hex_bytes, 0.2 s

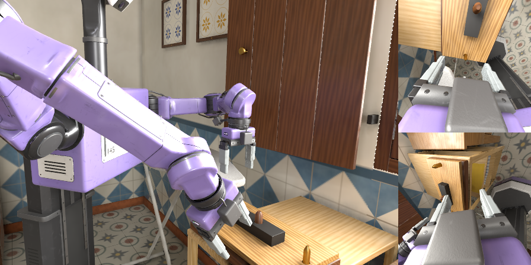R 75 309 536, 42 82 39, -61 57 -55, 70. L 123 268 868, 0 100 0, -84 0 -54, 90. Base. Camera 476, 0 19 98, 100 -2 0

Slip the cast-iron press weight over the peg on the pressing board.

80080080080080080040676E7F27B58008008000B3800800800
